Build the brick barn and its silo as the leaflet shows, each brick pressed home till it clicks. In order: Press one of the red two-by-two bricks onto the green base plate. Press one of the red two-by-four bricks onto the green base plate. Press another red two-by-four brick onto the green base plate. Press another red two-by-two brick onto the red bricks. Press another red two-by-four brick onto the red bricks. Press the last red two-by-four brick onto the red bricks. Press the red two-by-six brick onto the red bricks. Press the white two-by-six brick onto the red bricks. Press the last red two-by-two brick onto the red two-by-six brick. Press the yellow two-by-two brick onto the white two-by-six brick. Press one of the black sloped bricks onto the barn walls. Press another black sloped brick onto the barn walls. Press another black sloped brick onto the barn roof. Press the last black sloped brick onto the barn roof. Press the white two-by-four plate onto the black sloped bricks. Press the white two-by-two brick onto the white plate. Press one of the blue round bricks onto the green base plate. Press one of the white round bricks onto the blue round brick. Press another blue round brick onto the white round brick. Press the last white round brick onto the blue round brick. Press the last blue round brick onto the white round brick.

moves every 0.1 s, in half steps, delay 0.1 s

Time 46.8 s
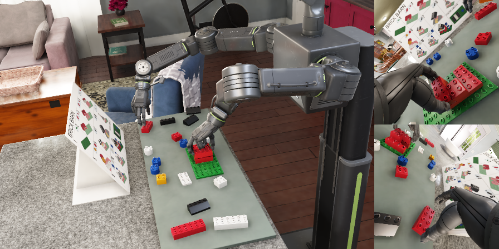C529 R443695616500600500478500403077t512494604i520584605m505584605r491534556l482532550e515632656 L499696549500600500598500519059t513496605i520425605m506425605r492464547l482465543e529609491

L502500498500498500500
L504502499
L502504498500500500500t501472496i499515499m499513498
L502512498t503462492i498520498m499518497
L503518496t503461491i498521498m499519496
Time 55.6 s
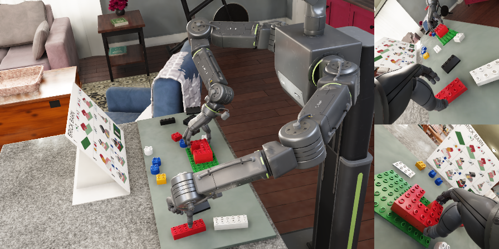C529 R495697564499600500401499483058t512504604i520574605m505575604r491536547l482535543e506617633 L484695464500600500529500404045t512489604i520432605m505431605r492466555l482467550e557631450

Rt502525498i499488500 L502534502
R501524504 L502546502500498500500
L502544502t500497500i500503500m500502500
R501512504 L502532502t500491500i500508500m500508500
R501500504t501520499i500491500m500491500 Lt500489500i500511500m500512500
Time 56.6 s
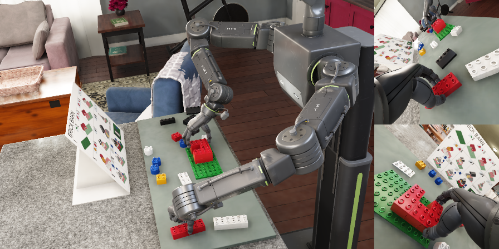C529 R495697564500600500401500483062t512501604i520576605m505576604r491536547l482535543e506617633 L484703463500600500530500404026t512478604i520440605m505440605r492466554l482467548e557635450

R496460512500496500500t500494500i500505500m500505500r500499501l500500501e509466521 L506458527500490500500i497522493m499520492r500500498
R480456527500488500500t500494500i500506500m500506501r500500503l501498502e518464547 L512444558500476500500t504466485i498521494m499519493r500500498l500500498
R462462551500480500500t500506500i500495500m500496501r501498508l501498507 L519442594498460500500t503470487i499518494m500517494r499500498l500500498
R440482578498470500500t500514500i500487500m500488500e544498615 L526452629500444500500t503473489i499516495m501514495r499500498e547446470
R425498601498462500500m500488500e558522633 L531462652500434502500t502477492i499513496m501511496r500500498l500500498
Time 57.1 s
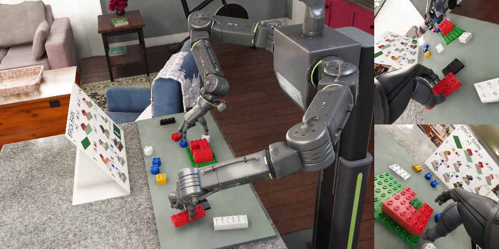C529 R492691568500600501403500477065t512500604i520577605m505578605r492534553l482532548e508612639 L485695472501600499543499410026t513479604i520441605m505440605r492466550l482467546e562631447

R420512608498460502500t501511500i500495500m500495500r500500501l500500501e564538630 L532472660502430502500t502480494i499511497m500510497r500499498
R421516604500460502500t500502500i500498500r500500501e563540610 L534476660504432503500t501482495m499509498l500499498e485440508
R435520586500466502500t500507500i500496500m500496500r499500500e550536578 L534480656506434501500t501482495i499510498r500499499e471466516
R450520566500474502500t500499500i500499500m500498500 L534480656506434501500t501482495i499509498m500508497r500499499e454494528
R470518542500484502500m500499500 L532480656504432503500t502482495m500508497l500499500
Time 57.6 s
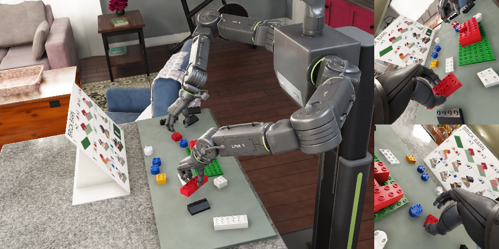C529 R477693588501600500412501452041t513514604i520566605m505567605r491534555l482532550e521618664 L492691505502600498580497440027t512480604i520441605m505441605r492465548l482466543e562619446

L530478660503428505500t502480494i499510498m500509497
R494504511i500501500 L527478665503424507500t502477493i498512497m499510497r500499499l500499500
L529482668503422507500t503475492i498513497m499511496e373526615
L529488668503424505500i498513496e366506651
L530492662503428505500e374474676
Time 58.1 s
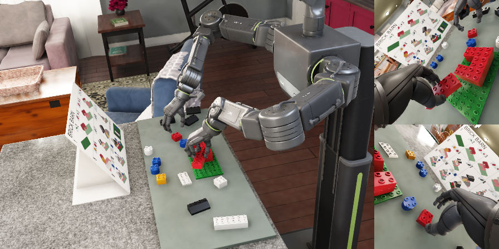C529 R474695591500600500414500449044t513511604i520568605m505568605r491534555l482532550e522619666 L497688533502600499598498480026t512479604i519441605m505441605r492464547l482465543e547623457

L529496639502438502500t503476492e396458675
L524498604502452502500t502477492e430454652
L517500567500468502500i499512497e459460607
L511510534500482502500e479474566
L507512511e490478539
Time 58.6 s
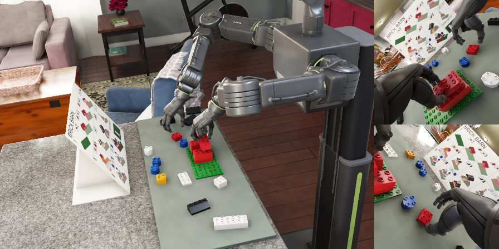C529 R474695592500600500414500449044t513511604i520568605m505568605r491534555l482532550e522619666 L501688556500600500599500515026t512480604i519441605m505441605r492464547l482465543e529617487

L504512503e495484520
Lt502478493m500510497e498486514
L502502500
hold
hold
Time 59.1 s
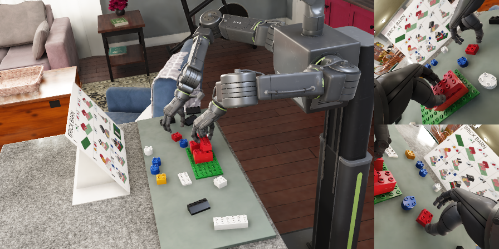C529 R474695591500600500414500449044t513511604i520568605m505568605r491534555l482532550e522619666 L501689557500600500599500517026t512479604i519441605m505441605r492464547l482465543e527613492

hold
Lt502479494i499511497
R503498496 L503500496
R503498494 L503500496
L503500494
Lt502479494m500509497
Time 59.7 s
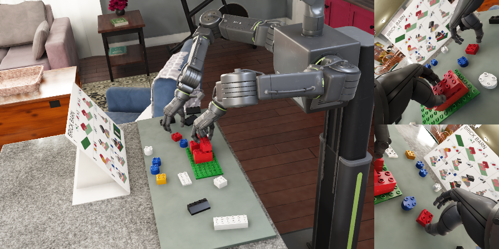C529 R474695591500600500414500449044t513511604i520568605m505568605r491534555l482532550e522619666 L501690557500600500599500517027t512480604i519441605m505441605r492464547l482465543e527613492

hold
hold
hold
L502502500500498500500e499494508
L502506502e498490514
L502506502e498488516
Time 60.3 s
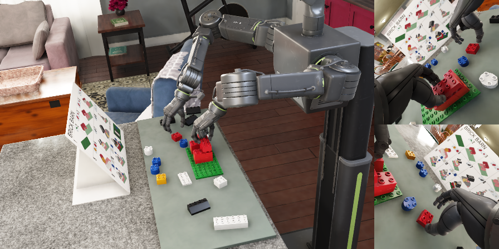C529 R474695591500600500414500449044t513511604i520568605m505568605r491534555l482532550e522619665 L501690557500600500598500517027t512480604i519441605m506441605r492464547l482465543e527613492

Le499480518
L502502498500498500500
L505502497500496500500e500478514
L506500499500498500500e500478514
L506500501500502500500e501476518
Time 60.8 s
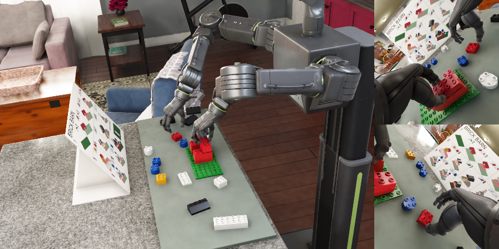C529 R474695591500600500414500449044t513511604i520568605m505568605r491534555l482532550e522619665 L501691557500600500598500519027t512480604i519441605m506441605r492464547l482465543e527609496

L502500502500502500500
L500500502500498500500
L498500498500500500500
L499500494500502500500
L501502494500502500500
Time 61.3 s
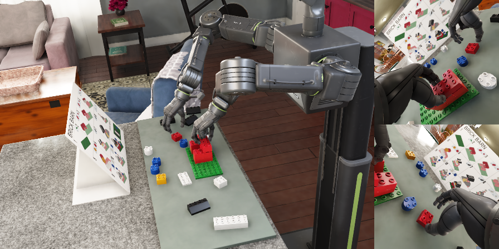C529 R474695591500600500414500449044t513511604i520568605m505568605r491534555l482532550e522619665 L501691558500600500598500519027t512480604i519441605m506441605r492464547l482465543e527607498

L505504497500498500500t503474491i499513496m499511496
L504512499t504465485i498518494m499516493
L504520501t505464484i498519494m499517493
L504526499500500500500t505462482i498520493m499519492
R502500498 L504530499
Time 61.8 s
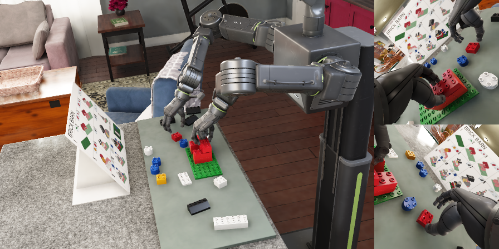C529 R474695591500600500414500449044t513511604i520568605m505568605r491534555l482532550e522619665 L501691557500600500598500519025t512479604i519441605m505441605r492464547l482465543e527607497

L504530499
Lt505464483i498519494m500518493
Lt505465484
hold
Lt505466485m500517494
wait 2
L505526497
L505530497
hold
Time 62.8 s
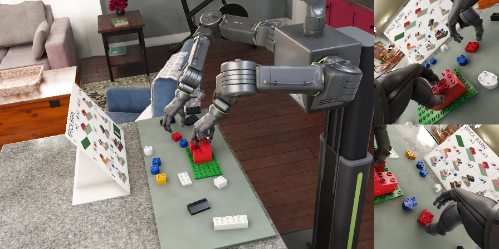C529 R475695591500600500414500449044t513511604i520568605m505568605r491534555l482532550e522619665 L501693557499600500598501519025t511479604i519441605m505441604r492464547l482465543e527609497

L504528499
L504516499
L504504499t504473490i499514496m500513496
L505500497t501491498i500505499m500505499e500496498
L504496499t500501500i500499500m500499500e500492498
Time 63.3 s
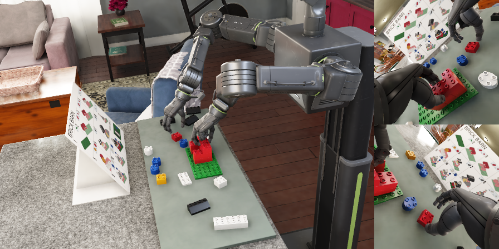C529 R474695591500600500414500449044t513511604i520568605m505568605r491534555l482532550e522619665 L501692557500600500598500519026t511480604i519441605m505441604r492464547l482465543e527609497

L504494499t500501500i500499500e502490502
L505490497t500501500i500498500m500498500
L505474493t500501500i500498500m500498500
L506456483502502500500t500506500i500495500m500495500r500501501l500501501
L508456455t501507500i500494500m500494500l500500502
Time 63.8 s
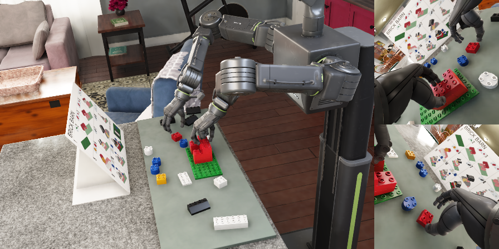C529 R474695591500600500414500449044t513511604i520568605m505568605r491534555l482532550e522619665 L501689557500600500598500519034t511483604i519437605m505437605r492464547l482465543e528605496

L513466421500504500500t501504500i501497500m500497500r500502505l500501503e533466422
L518482385500506500500t501506500i501493500m500493500r500501504l501502503e548472392
L522496358500508500500t501511500i501489500m501489500l501502504e563482370
L526506342500510500500t500515500i500484500m501484500r500500502e581496356
L529514336500510500500t500517499i500483499m500483500l500500503e602528339
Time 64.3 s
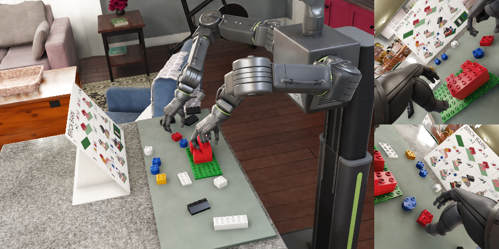C529 R474695591500600500414500449044t513511604i520568605m505568605r491534555l482532550e522619665 L504685536500600500599500514062t512497604i520423605m505422605r492466552l482467548e538601475

L529518334500510500500t500513499r500500502e627564330
L529520334500510500500e655594330
L530522333498510500500r500500502e677604349
L530522331498508500500e691600377
L528522328498508500500e690574410
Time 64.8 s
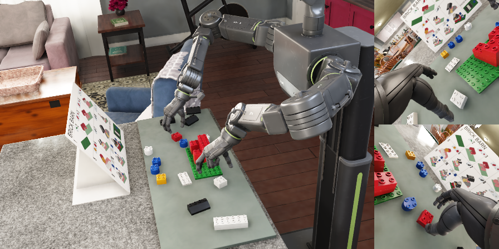C529 R474695591500600500414500449044t513511604i520568605m505568605r491534555l482532550e522619665 L509689504500600501600500507081t512510603i520411604m505411605r492466555l482467550e567616444

L528520330498508502500e680560439
L527520336498508502500e661542464
L526518348498508502500
L519518377
L515518411500504500500
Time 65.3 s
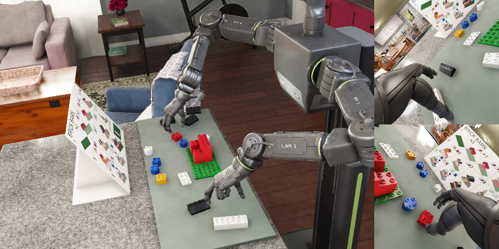C529 R475695590500600500414500449044t513511604i520568605m505568605r491534555l482532550e522619665 L513693476500600500600500502081t512510603i520411604m505411605r492466555l482467550e593624436

L509512449
hold
L503502492
hold
hold
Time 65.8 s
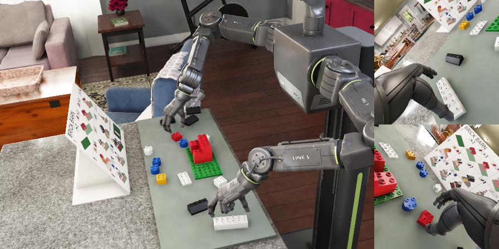C529 R474695590500600500414500449044t513511604i520568605m505568605r491534555l482532550e522619665 L514695467500600500600500501081t512510603i520411604m505411605r492466555l482467550e601625436

hold
hold
hold
L501498504
L501498506
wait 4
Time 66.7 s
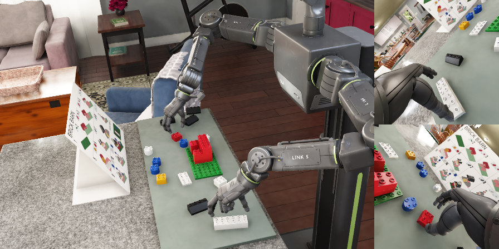C529 R474695590500600500414500449044t513511604i520568605m505568605r491534555l482532550e522619665 L514695467500600500600500501081t512511603i520411604m505411605r492466555l482467550e601625436

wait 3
Lt500501500i500499500
Lt500504498i500495498m500497499r500501502
Lt500511495i499488494m500491496r499498517l501501508
Lt500516490i498485490m499485491r497474538l498491529
Lt500516488i498484488m499484489r496439535l494458536
Lt499511490i499488490r498427513l491429511
Lt499505495i500492492m499493494r501449494l492440492
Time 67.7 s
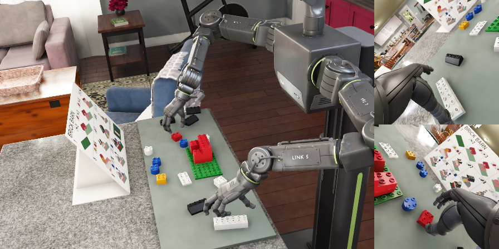C529 R474695590500600500414500449044t513511604i520568605m505568605r491534555l482532550e522619665 L514695467500600500600500501081t512528592i518394595m504394595r488426598l478443588e601625436

Lt501502498i500497496l498470484
Lr501493496l501491491
L502506500t501497503i500506505m500504504r500503504l503504504
L502526500t500491507i500511508m500510508r500504504l503504504
L502544500t500491507i500502501m500501500r500505504l501502502
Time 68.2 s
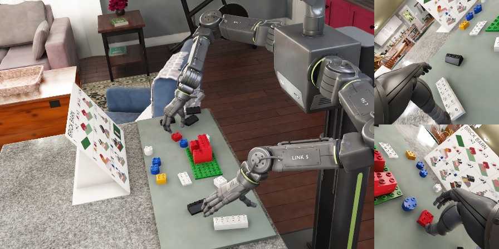C529 R474695590500600500414500449044t513511604i520568605m505568605r491534555l482532550e522619665 L514696467500600500600500501081t513528592i518395594m503394595r490393592l476401577e601625436

L502550502t500501499i499500500m500501500l501501501
L504544503t500501500i500503503m500504503r500505503l500501501
L504532503t500501500i500503503m500504504
L502520500t500495504i500507505m500506505r500507505l500504503
Lt500489506i500510506m500510506r500511507l500509507
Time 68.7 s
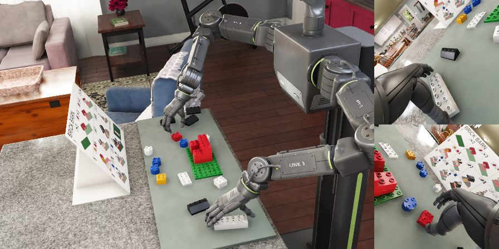C529 R474695590500600500414500449044t513511604i520568605m505568605r491534555l482532550e522619665 L514704467500600500600500501081t513525595i518398597m503398598r490399595l476403579e598627436

Lt500489506i500512507m500512507r500511506l500506505
L502500502t500491505i500506504m500505503r500506503l500505503
Lt500493503i500505502m500504502r500503501l500503502
Lt500492502i500509503m500503500r500504500l500504502
Lt501479504i500517505m500508501l500503502
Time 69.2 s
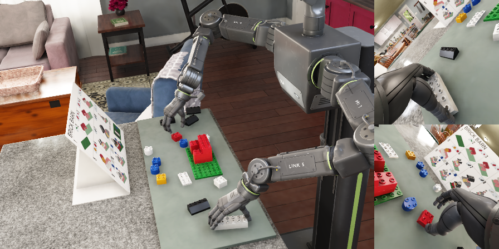C529 R474695591500600500414500449044t513511604i520568605m505568605r491534555l482532550e522619665 L514704467500600500600500501081t512515601i518407603m503409605r490410602l476412585e597627436

Lt501474504i500517504
L502496502498502500500t501477504
L498478512498506500500t501478504i499515504
L494460527498514500500t500480504r500501501
L485444561500528500500t500481503i499514503
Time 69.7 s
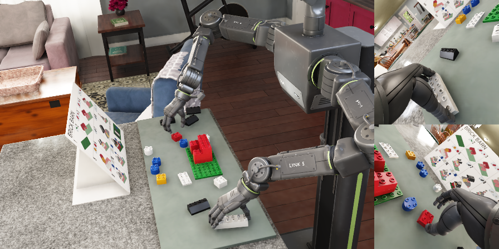C529 R474695590500600500414500449044t513511604i520568605m505568605r491534555l482532550e522619665 L513702469500600500600500498081t513514602i518409603m503410605r490413602l476414587e597626436

L479440592500542500500t499481503m500505500
L470444625500556500500t499484503i499512503m500504500
L465454645500564500500
L464462656500570500500m500505501
L463464660500574500500
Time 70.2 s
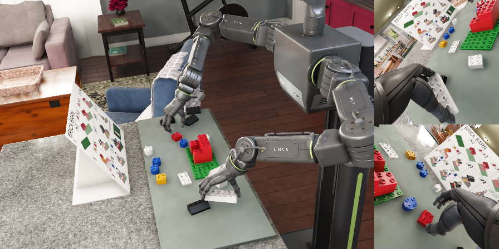C529 R474695590500600500414500449044t513511604i520568605m505568605r491534555l482532550e522619665 L508692491500600499593500464081t513514602i518409603m503410604r489413602l476414587e584623438

L463466660502574500500e366464548
L463464662502574500500e362462561
L461464662502574500500t498485503i500512503
L461466662502574500500
L461474662502574500500
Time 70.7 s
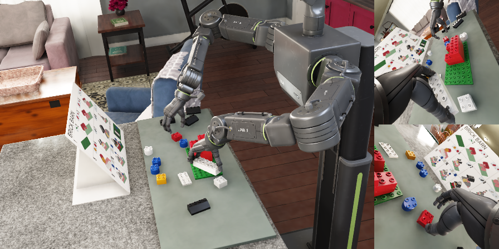C529 R474695591500600500414500449044t513511604i520568605m505568605r491534555l482532550e522619665 L500686522500600499565499424081t512514602i518409603m503410605r489413602l476414587e558617449

L461482660502572500500t499486503i499511503r501501500
L464492654502570500500t500487503
L468500641502564500500e406534608
L476506612502550500500t500488502m500504500
L485514579502536502500i499510502
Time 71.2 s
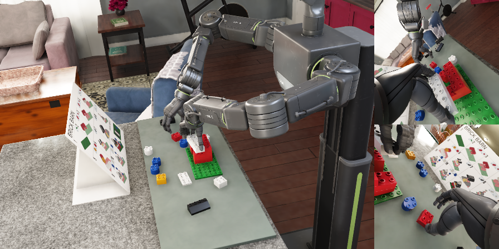C529 R474695591500600500414500449044t513511604i520568605m505568605r491534555l482532550e522619665 L493684550501600499525499403081t512514602i518409603m503410605r490413602l476414587e538621469

L494522544
L501530520t499487503i499511503m500505501
L505528507t499485503i499513504m500506501
L508524501502500500500t499484503
L508516499
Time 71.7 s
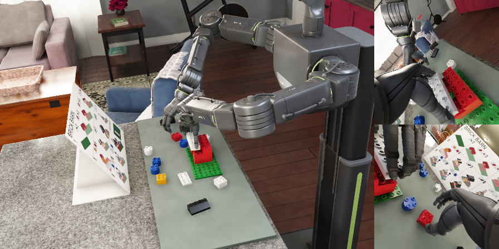C529 R474695591500600500414500449044t513511604i520568605m505568605r491534555l482532550e522619665 L492689556500600500516500401081t512514601i518409603m503410605r490413602l476414587e534625474

L506510499i499512503
hold
L504502499
hold
hold
hold
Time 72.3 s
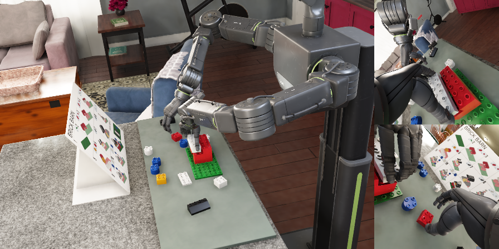C529 R474695591500600500414500449044t513511604i520568605m505568605r491534555l482532550e522619665 L492691556500600500517500401081t512514601i518409603m503410605r490413602l476414587e534626474

hold
hold
L503498496
hold
L505498497
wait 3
L506502501503500496500
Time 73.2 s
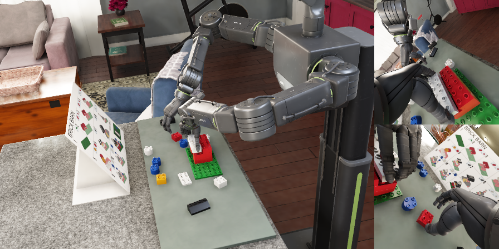C529 R474695591500600500414500449044t513511604i520568605m505568605r491534555l482532550e522619665 L493691556500600500517500401081t512514601i518409603m503410605r490413602l476414587e535626473

L510506501505502491500
hold
L508506499
L507502497
L505502497500498500500t500484503i499513503m501507501
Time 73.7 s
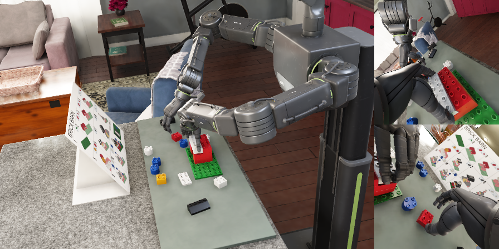C529 R474695591500600500414500449044t513511604i520568605m505568605r491534555l482532550e522619665 L494692556504600502516502401081t512514601i518409603m503410605r490413602l476414587e535628473

L504500501
L503500505500500500500
L504500503
L502502498500500500500
hold
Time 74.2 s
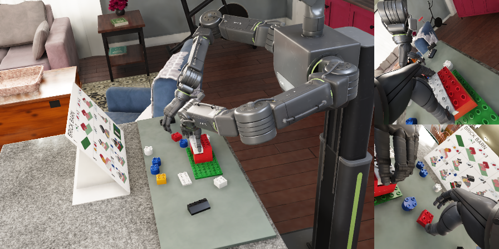C529 R474695591500600500414500449044t513511604i520568605m505568605r491534555l482532550e522619665 L494692556504600502516502401081t513514601i518409603m504410605r490413602l476414587e535628473

L502506498500500500500t500483503r500502500
L502512498
L502520498r500501500
L502528498t500482504m500507501
L502532498
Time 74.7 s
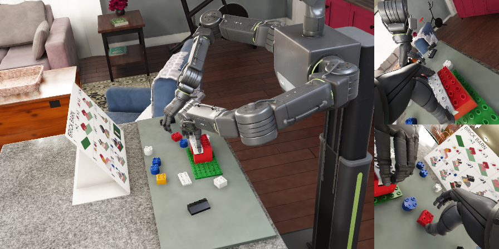C529 R475695591500600500414500449044t513511604i520568605m505568605r491534555l482532550e522619665 L494692556504600503516503401081t513514601i518409603m504411605r490414602l476414587e535629473

L500532498t501479504i500515503m500505500r500499500
hold
Lt501481504i500514503
Lt500482504i499513504m500504501
Lt500484504m499503501
Lt500485503i499512503
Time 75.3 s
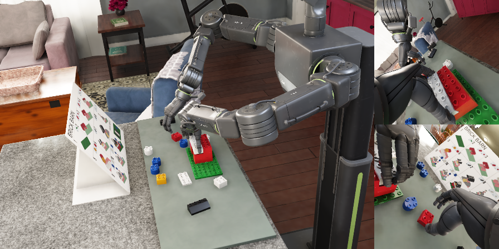C529 R475695591500600500414500449044t513511604i520568605m505568605r491534555l482532550e522619665 L494693556504600503516502401081t514515601i518408603m504410604r490413602l476414587e535630474

L502526498t500480504i499515504m500505501
L502512498t500473504i499518504m500507501e497498504
L502500498t501478505i499514504m500505501
L502498498t500494502i500504502m500502500
Lt500501500i500499500m500499500
Lt500502499i500498499m500499499r500498500l500498499
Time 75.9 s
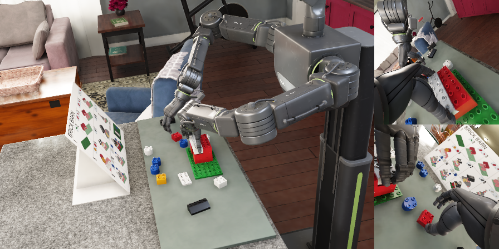C529 R474695591500600500414500449044t513511604i520568605m505568605r491534555l482532550e522619665 L494692556505600503516502401081t514515601i519407603m504409604r490413602l476414587e535629474

L504500499t500502498i500497498m500498498r500497500l500497498
Lt500502498i500497498m500497498r500497500l500497498
Lt499503498i500494497m500496498r500497499
Li500493496l500498499
L502498498t500501500i500495496r500498499
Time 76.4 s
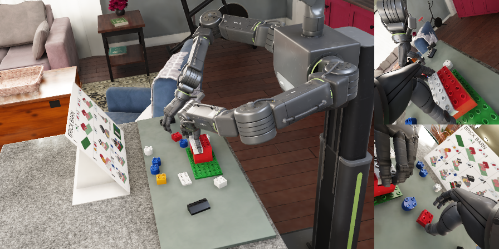C529 R474695591500600500414500449044t513511604i520568605m505568605r491534555l482532550e522619665 L494693556504600502516502401081t513520598i518403601m504405602r489409601l477413586e535628473

L502494500t500499500i500497497m500498499r500494497l500494495
L502488500i500499498r500494496
L502468498t499499500i500499498r500495497l500495496
L500452498t499498501i500502500m500501501r501500500l499497498
L500454498t500498501r500501501l499498499
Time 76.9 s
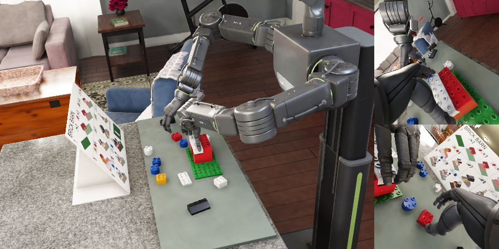C529 R474695591500600500414500449044t513511604i520568605m505568605r491534555l482532550e522619665 L494690556504600502516502401081t513518599i518404601m504403601r489402598l477409583e535628473

L500468498t500498501i500500499l499498499
Li500498498
Li500497498
Li500497498
Lt500498501i500503501m500502501r500503502l500506504
Lt500493504i500510502m500508503r500509503l500510506
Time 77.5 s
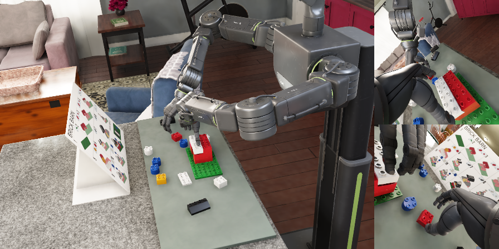C529 R474695591500600500414500449044t513511604i520568605m505568605r491534555l482532550e522619665 L493685556504600502516502401081t513516600i518409603m504405602r489404599l476407582e535625473

L504500501t500490504i500513501m500511503r500513503l500512507
Lt500489503i500510500m500510502r500511502l500509504
Lt500490502i500506499m500509501r500510501l500505502
L502500498t500495500i500501499m500511500r500505500l500503501
L502500498t500495500i500502500m500505500r500504500l500502501
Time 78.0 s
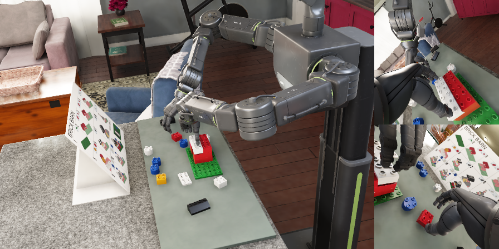C529 R474695591500600500414500449044t513511604i520568605m505568605r491534555l482532550e522619665 L493685556504600502516502401068t513502605i517425606m504419605r490420602l477423591e535625473

Lt500496500m500505500r500504500
Lt500495500r500504500
Lt500496500i500502500m500502500r500503500
Lt500486500i500507500m500504500
Lt500497500i500501500m500501500
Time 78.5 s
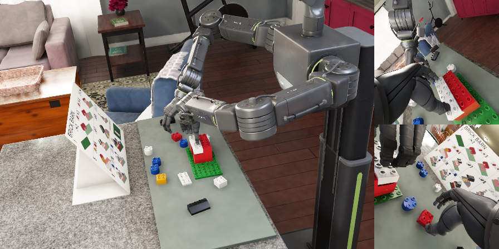C529 R474695591500600500414500449044t513511604i520568605m505568605r491534555l482532550e522619665 L493685556504600502516502401057t513496605i517428606m504426605r490425602l477424591e535625473

Lt500502500i500497500
L502504498i500496500
L502512498
L504518499
L504524499
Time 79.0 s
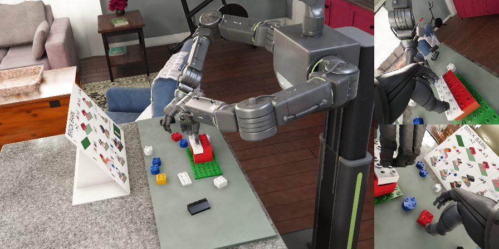C529 R474695591500600500414500449044t513511604i520568605m505568605r491534555l482532550e522619665 L493686556504600502516502401056t513495605i517427606m504427605r490425602l477424592e535626473

L504524501e497510506
L502524500
L502528498i500499500m499499500
L502532498
L502532498
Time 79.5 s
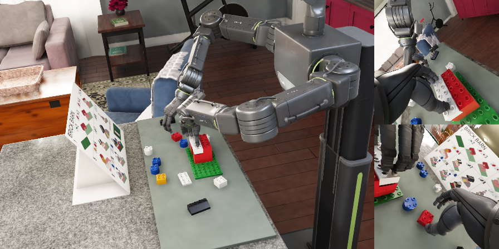C529 R475695590500600500414500449044t513511604i520568605m505568605r491534555l482532550e522619665 L493688556504600505516504401055t512495605i517427605m504427605r490425602l477424592e535627473

Lm500498501
hold
Lm500497501
Li501498501
hold
L502528500
L502516500m499496502
L502502500
L502498500t500502499
